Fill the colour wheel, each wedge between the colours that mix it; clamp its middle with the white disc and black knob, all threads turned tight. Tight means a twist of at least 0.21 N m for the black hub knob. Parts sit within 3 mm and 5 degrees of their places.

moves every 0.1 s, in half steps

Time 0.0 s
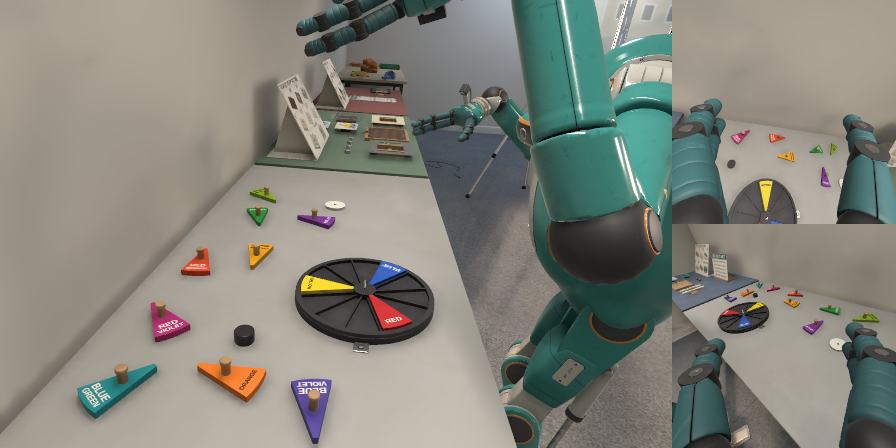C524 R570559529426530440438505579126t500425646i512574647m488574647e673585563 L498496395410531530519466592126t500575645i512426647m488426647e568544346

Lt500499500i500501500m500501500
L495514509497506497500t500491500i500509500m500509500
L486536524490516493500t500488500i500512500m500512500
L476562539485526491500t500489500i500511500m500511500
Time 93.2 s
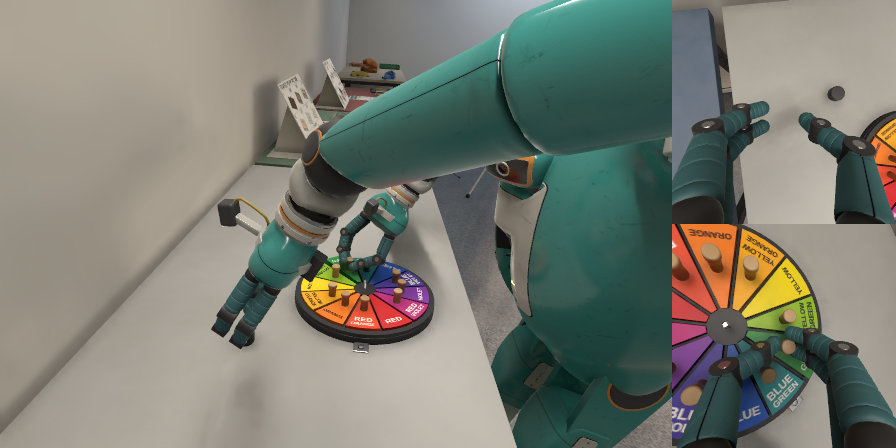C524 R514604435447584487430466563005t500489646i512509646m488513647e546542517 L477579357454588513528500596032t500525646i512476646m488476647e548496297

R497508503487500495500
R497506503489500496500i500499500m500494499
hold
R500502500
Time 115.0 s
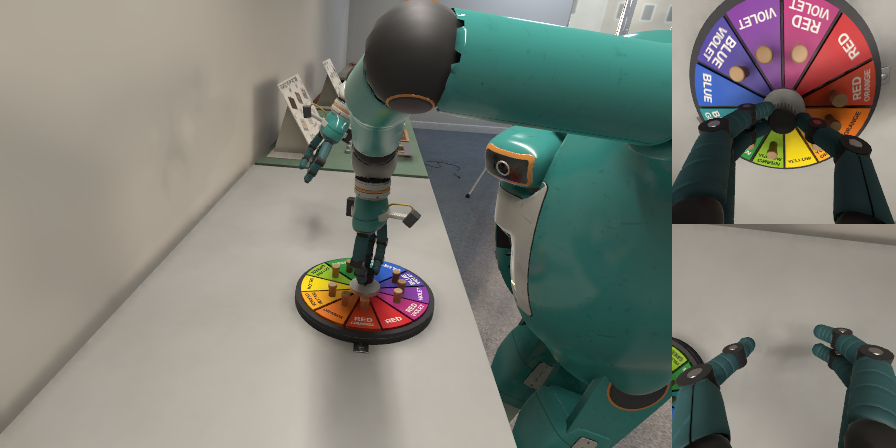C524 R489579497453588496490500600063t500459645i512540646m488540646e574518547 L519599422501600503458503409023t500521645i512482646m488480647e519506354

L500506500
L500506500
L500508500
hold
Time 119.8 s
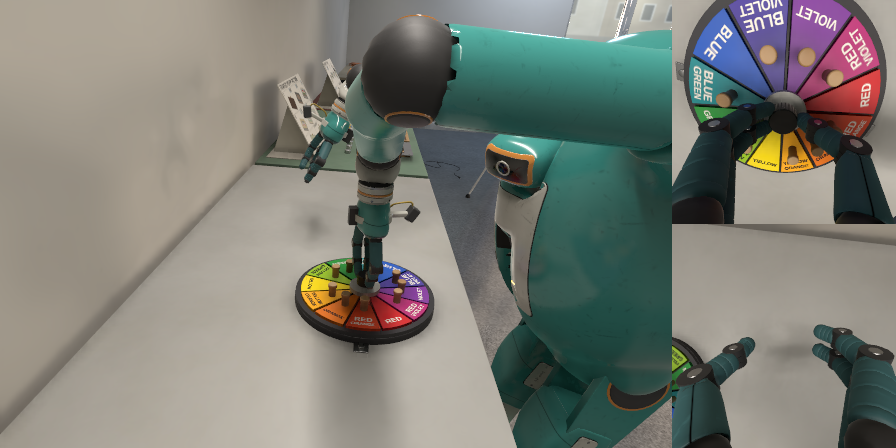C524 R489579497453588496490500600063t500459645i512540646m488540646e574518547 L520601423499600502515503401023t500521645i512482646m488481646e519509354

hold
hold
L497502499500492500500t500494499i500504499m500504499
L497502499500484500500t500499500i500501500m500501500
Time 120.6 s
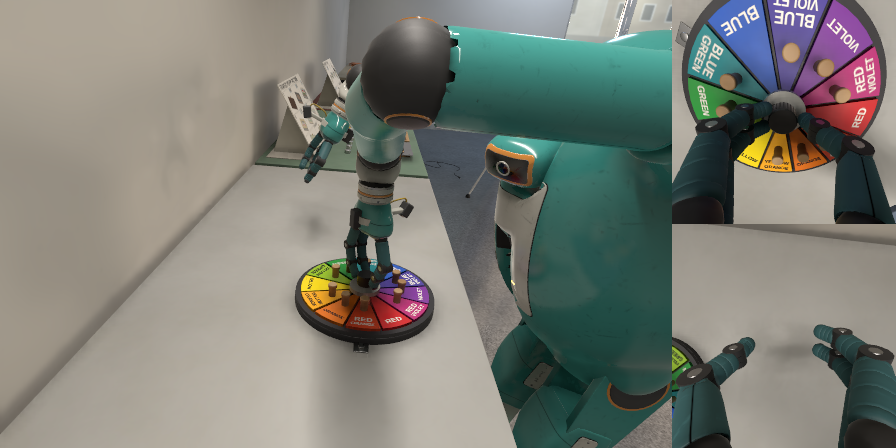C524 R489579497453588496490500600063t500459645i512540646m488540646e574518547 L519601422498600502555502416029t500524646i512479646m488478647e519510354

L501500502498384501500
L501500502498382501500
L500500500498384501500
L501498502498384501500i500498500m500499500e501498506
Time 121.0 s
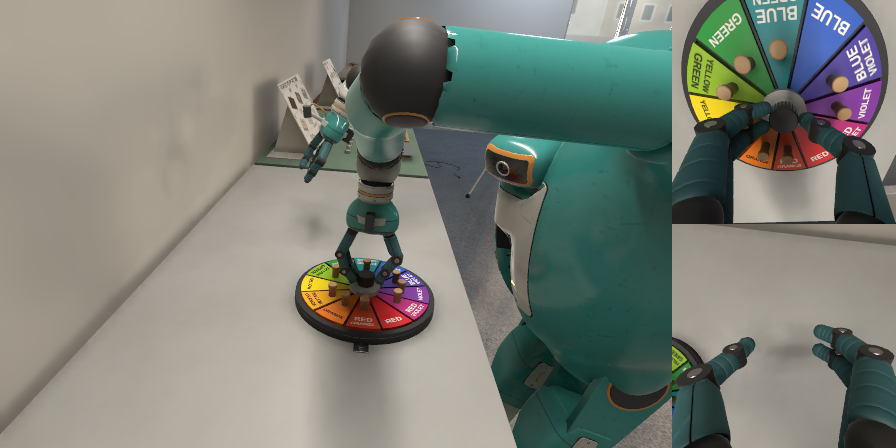C524 R489579497453588496490500600063t500459645i512540646m488540646e574518547 L519601422498600500597502477030t500525646i512479646m488477647e519510356

L501500502498384501500
L499500503498384501500
L499500503498384501500
L498500501498384501500e499498503
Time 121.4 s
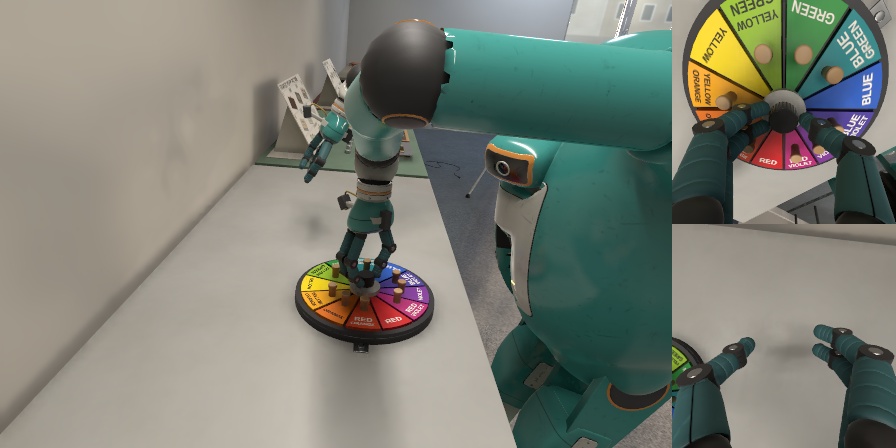C524 R489579497453588496490500600063t500459645i512540646m488540646e574518547 L519601423499600498581502559031t500525646i512477646m488477647e519510357

L500500500498382501500
L500500500498384501500
L498500501498384501500
L497502499498384501500
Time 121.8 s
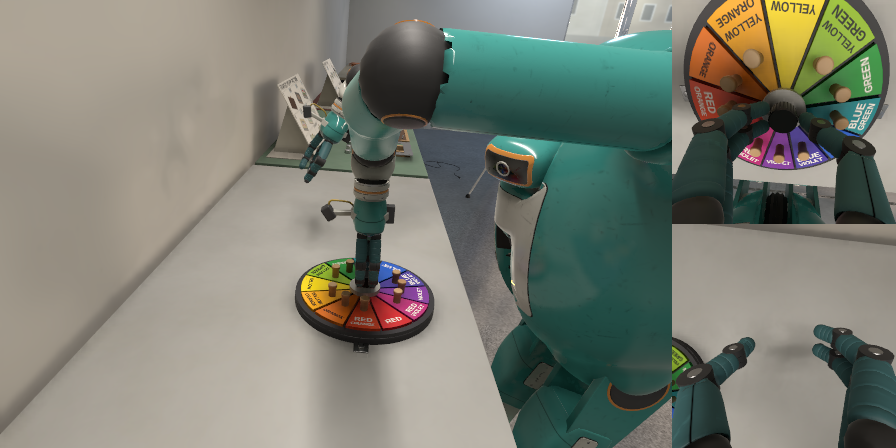C524 R489579497453588496490500600063t500459645i512540646m488540646e574518547 L519601423502600498496503600031t500525646i512477646m488476647e519510357

L499500498498384501500e501494497
L499500498498382501500
L499500498498382501500
L499502498498384501500
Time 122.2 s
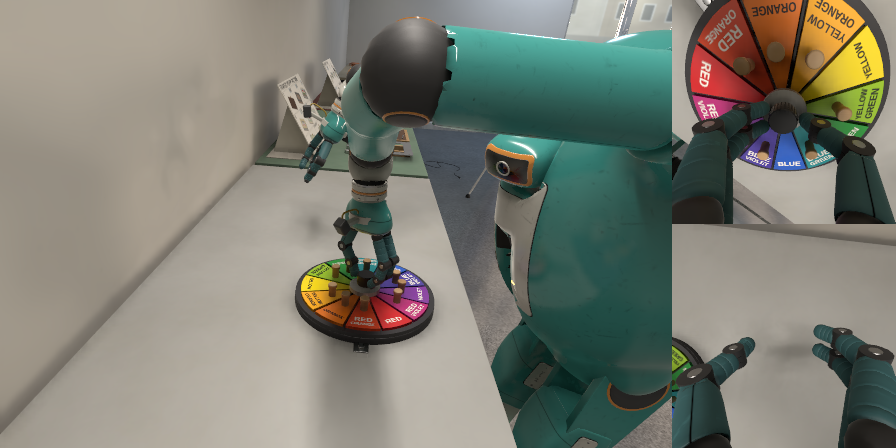C524 R489579497453588496490500600063t500459645i512540646m488540646e574518547 L519601423503600499421503561031t500525646i512477646m488476647e519509356

L499500498498384501500
L499500498498384501500
L501500497498384501500e502490499
L502500499498382501500
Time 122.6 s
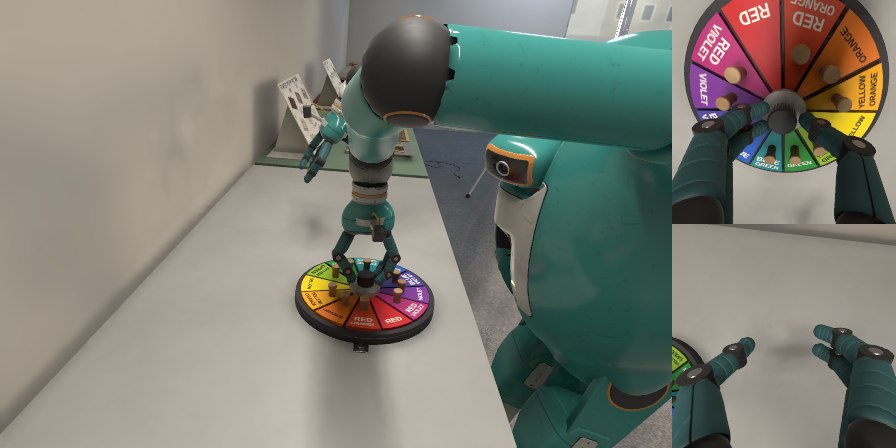C524 R489579497453588496490500600063t500459645i512540646m488540646e574518547 L519601422502600502402503479031t500525646i512477646m488476647e519509355

L500498500498382501500
L502500499497388499500
L502500499497406499500
L500500500498428501500
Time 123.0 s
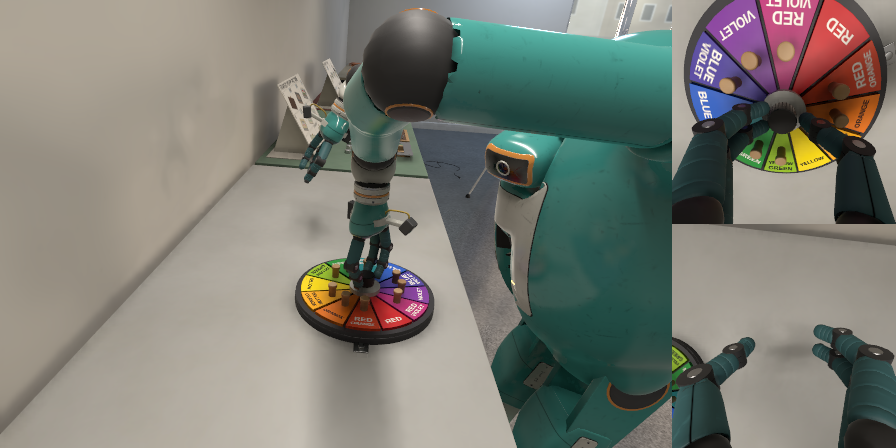C524 R489579497453588496490500600063t500459645i512540646m488540646e574518547 L519601422501600502448503415031t500525646i512477646m488476647e519508354

L500500500500460500500
L500500500500486500500
hold
hold
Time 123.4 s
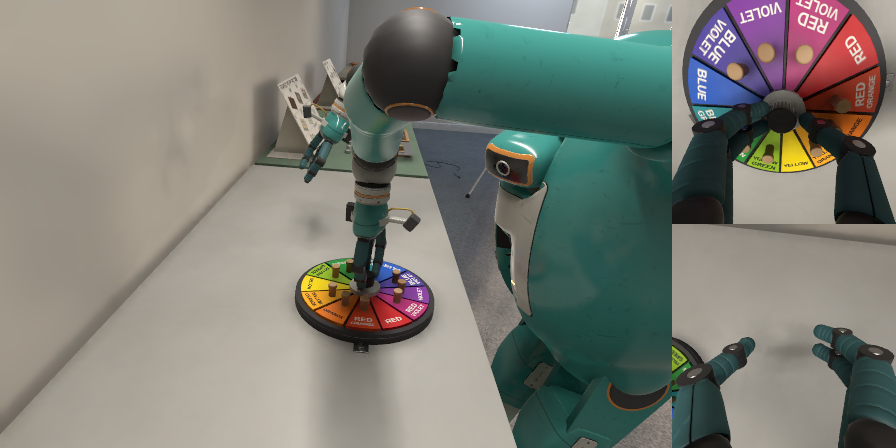C524 R489579497453588496490500600063t500459645i512540646m488540646e574518547 L519601422501600502464502407031t500525646i512477646m488476647e519508354

L501500502500506500500t500495500i500504500m500504500
L501500502500516500500m500505500
L500500500502536499500t500494500i500504500m500505500
L500500500502558499500t500499500i500501500m500505500e500498500
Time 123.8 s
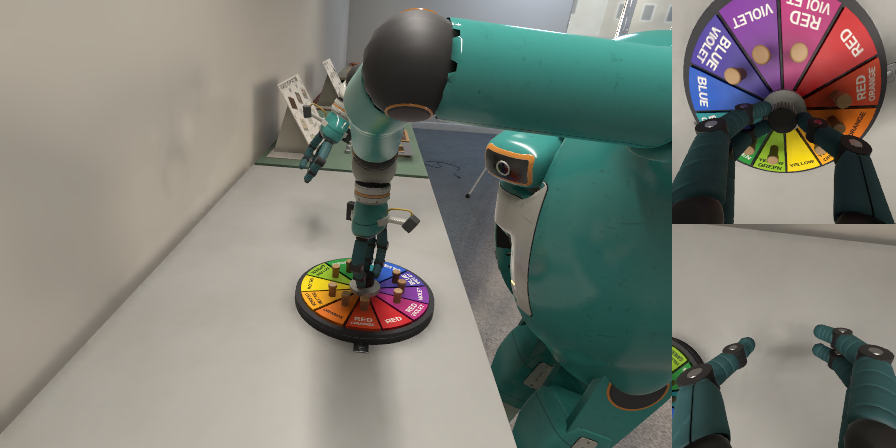C524 R489579497453588496490500600063t500459645i512540646m488540646e574518547 L519601422501600503452503413026t500522646i512479647m488479647e519508354

L500500500502586499500t500495498i500502499m500502499
L498500501502606499500t500492497i500506498m500506498
L498500501502614499500t500491497
L498500501502618499500m500506498
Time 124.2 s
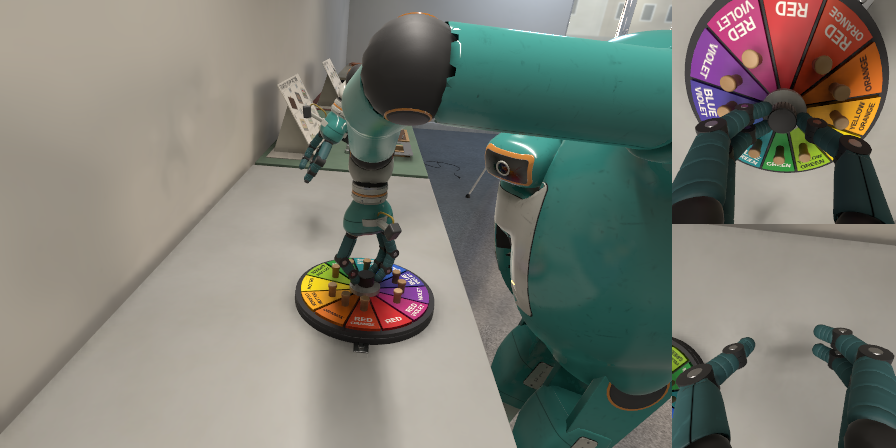C524 R489579497453588496490500600063t500459645i512540646m488540646e574518547 L519601422503600502406503467024t500521645i512479646m488480647e519509354

L501500502502620499500t500491497i500506499m500507498e499500507
L501500502502618499500t500490496i500507498m500508497
L500500500502618499500t500489496i500508498
L500500500502618499500m500508497
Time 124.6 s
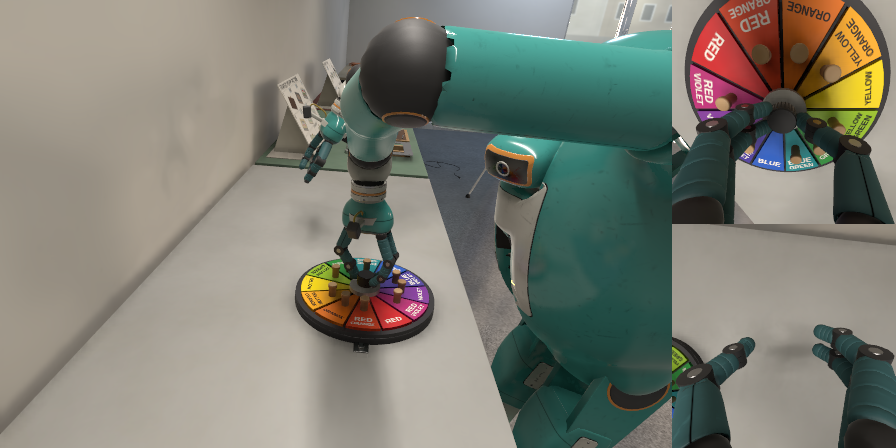C524 R489579497453588496490500600063t500459645i512540646m488540646e574518547 L519601423503600499415503552023t500520645i512480646m488480647e519510356

L502500499502618499500e501500506
L502500499502620499500i500507498
L502500499502618499500
L502500499502618499500
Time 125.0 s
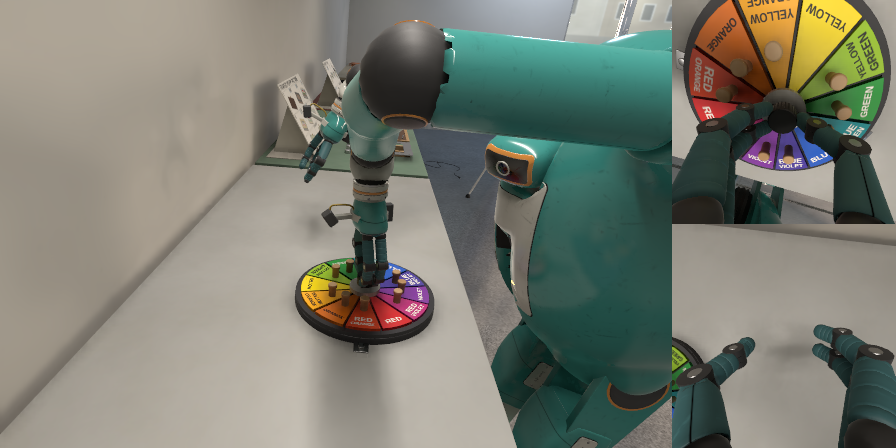C524 R489579497453588496490500600063t500459645i512540646m488540646e574518547 L519601423502600497486503599023t500521645i512480646m488480646e519510357

L502500499504620498500e500496500
L501500497504620498500
L501500497502618499500
L501500497502616499500
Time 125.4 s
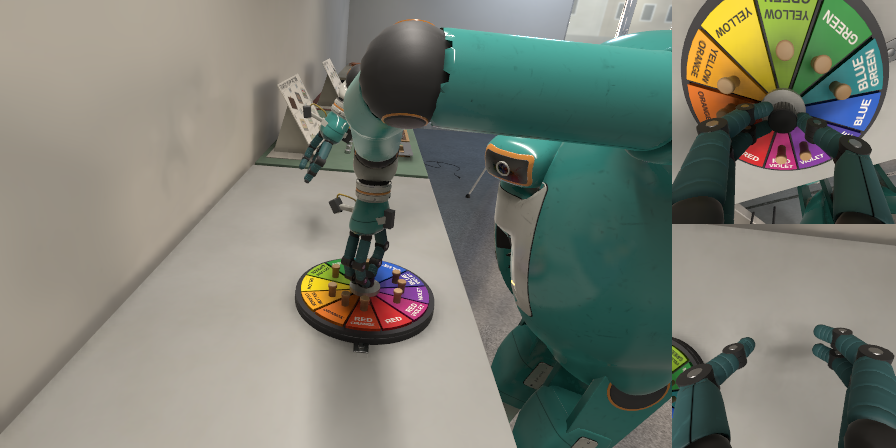C524 R489579497453588496490500600063t500459645i512540646m488540646e574518547 L519601423500600498559502580023t500521645i512480646m488480646e519510357

L499500498502618499500e501496497
L499500498502618499500
L499500498502618499500
L499500498502618499500
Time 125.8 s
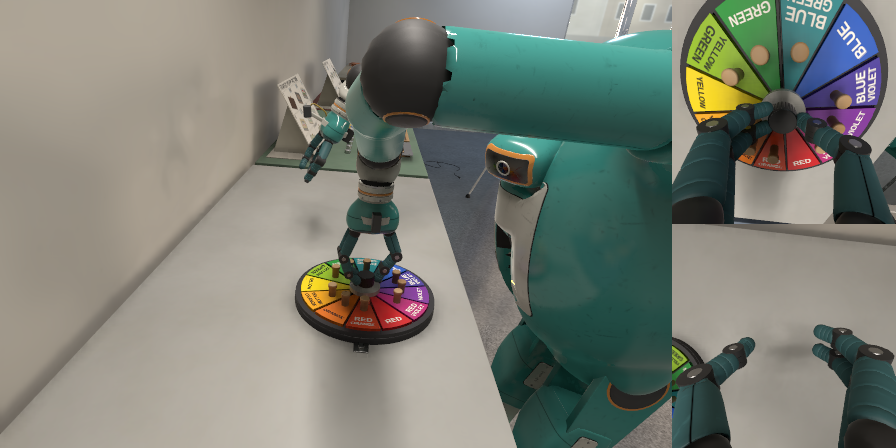C524 R489579497453588496490500600063t500459645i512540646m488540646e574518547 L520601423498600499600502506023t500521645i512480646m488481646e519510356

L499500498502620499500e499494494
L499500498502618499500
L499500498502618499500
L499500498502614499500
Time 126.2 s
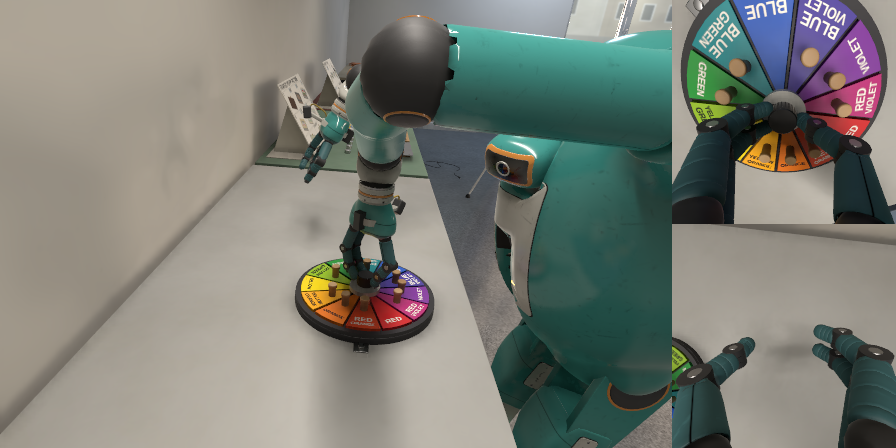C524 R489579497453588496490500600063t500459645i512540646m488540646e574518547 L520601422498600501568503426023t500521645i512480646m488481646e519509354

L497500499502592499500
L497500499501566497500
L500500500500536500500
hold
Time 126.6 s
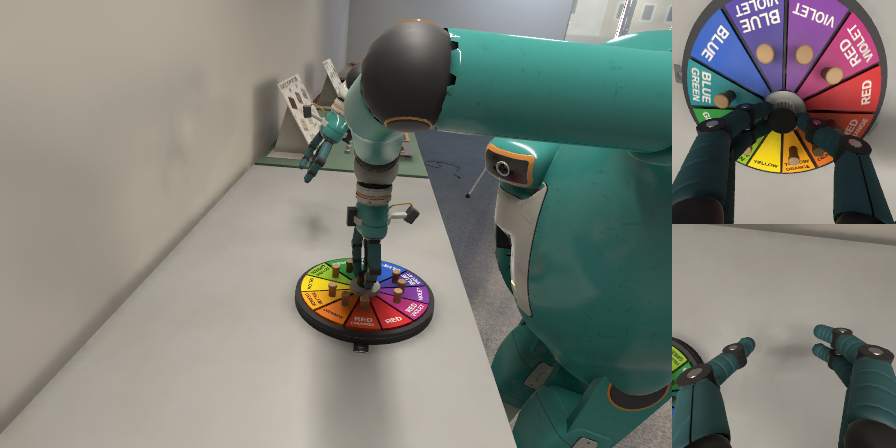C524 R489579497453588496490500600063t500459645i512540646m488540646e574518547 L519601422500600503514503401023t500521645i512480646m488480646e519510353

hold
L500500500499494498500t500492497i500505498m500506498e502492504
L500500500499484498500t500497499i500502499m500502499
L500500500498464501500t500501500i500499500m500499500
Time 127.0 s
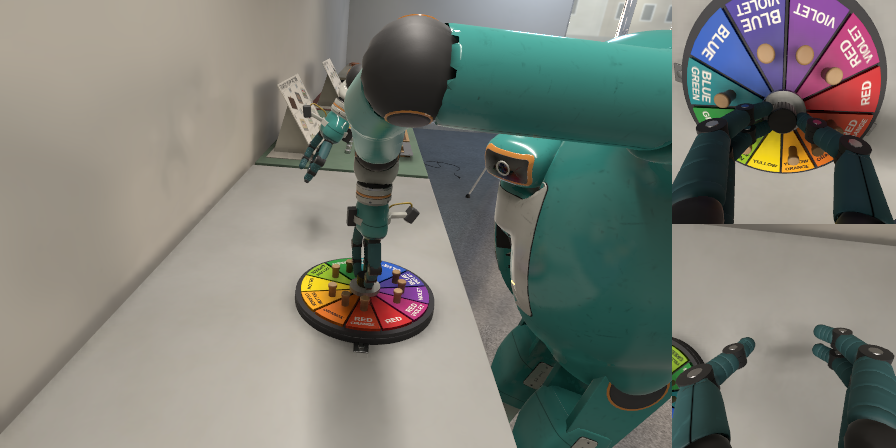C524 R489579497453588496490500600063t500459645i512540646m488540646e574518547 L519601422499600502517503401024t500521645i512480646m488480646e519509354

L500500500498442501500t500502500i500498500m500498500
L500500500498416501500t500503500i500497500m500497500
L500500500498394501500m500498500
L501500502498384501500
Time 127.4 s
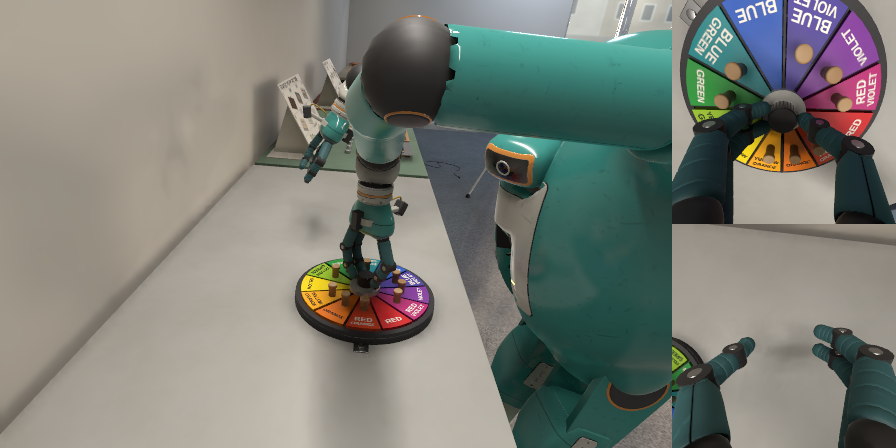C524 R489579497453588496490500600063t500459645i512540646m488540646e574518547 L519601422498600501561502421029t500523645i512478646m488478646e519509355

L501500502498382501500
L501500502498384501500e500498509
L501500502498384501500m500499500
L499500503498382501500t500501500
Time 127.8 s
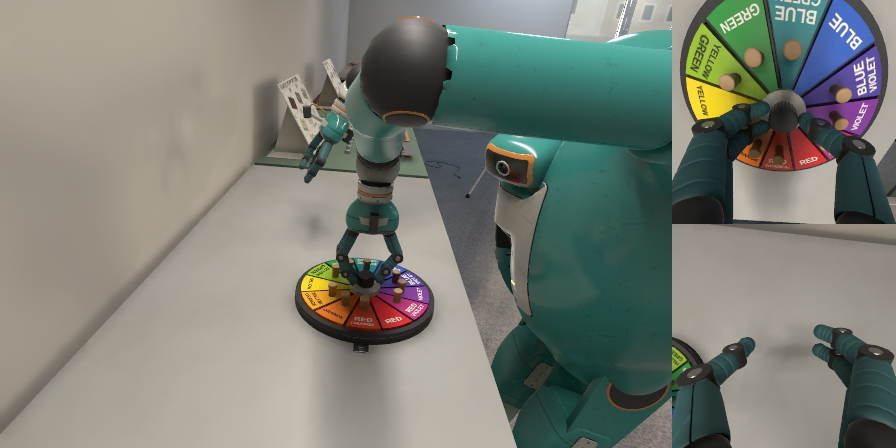C524 R489579497453588496490500600063t500459645i512540646m488540646e574518547 L519601423498600499600502506031t500524645i512477646m488477646e519509356

L498500501498382501500
L498500501498384501500
L498500501498384501500
L500500500498384501500e500496504
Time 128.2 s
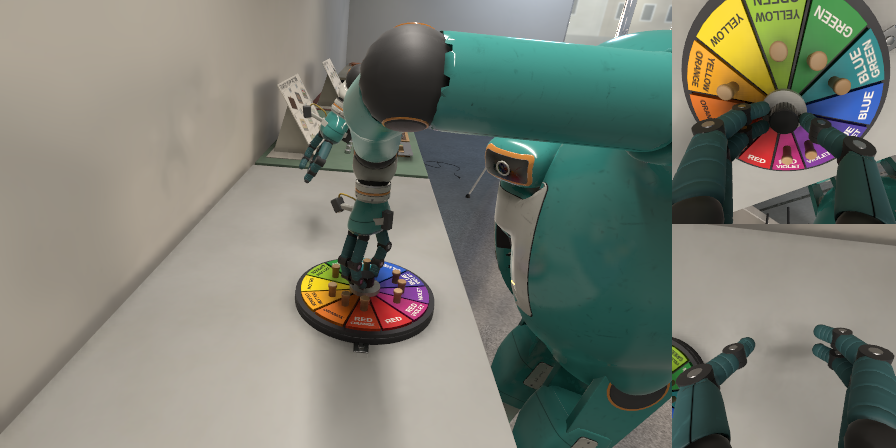C524 R489579497453588496490500600063t500459645i512540646m488540646e574518547 L519601423500600498567502574032t500525646i512477646m488476646e519511356

L500500500498384501500
L498498501496382502500
L498500501498382501500
L500500500498384501500
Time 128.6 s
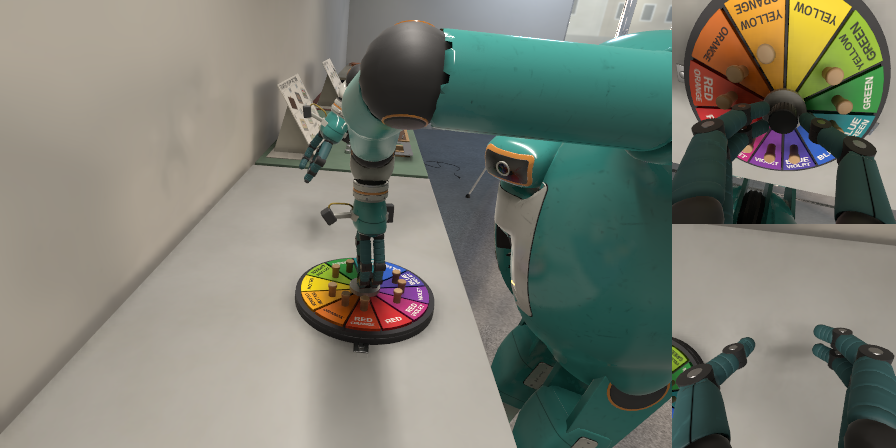C524 R489579497453588496490500600063t500459645i512540646m488540646e574518547 L519601423502600498476502597032t500525646i512477646m488476646e519510356

L499500498498382501500
L499500498498382501500e501492497
L499500498498384501500
L499500498498382501500
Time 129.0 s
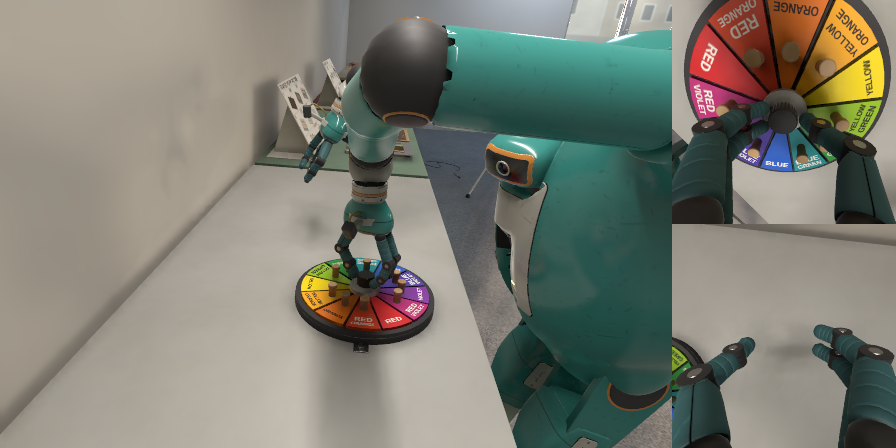C524 R489579497453588496490500600063t500459645i512540646m488540646e574518547 L519601423503600500410502544032t500525646i512477646m488476646e519509356

L499502498497382499500
L499500498498384501500
L501498497498384501500
L502500499498382501500e502490499
